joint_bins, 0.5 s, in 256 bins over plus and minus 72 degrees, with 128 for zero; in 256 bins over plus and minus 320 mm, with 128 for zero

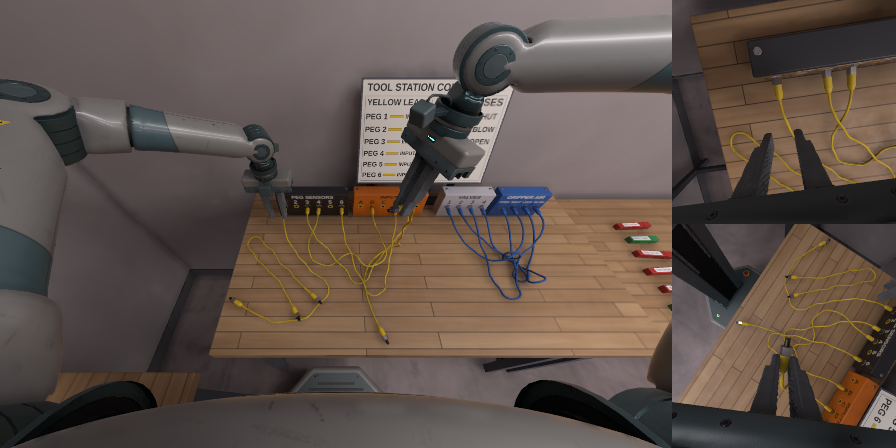R joints 112 44 -101 125 113 -74 -37, 455 -140 342, -9 21 -97, 91 41 0, 12. L joints 96 32 -118 96 93 -65 62, 625 188 118, 0 0 -100, 0 -100 0, 30. Torso joints 833. Base. Head 0 52. Camera 132 -1 701, 61 0 -79, 0 -100 0

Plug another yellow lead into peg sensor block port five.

155 140 128 133 132 130 204 0 128 128 128 128 128 128 128 60 128 128 128 128 128 128
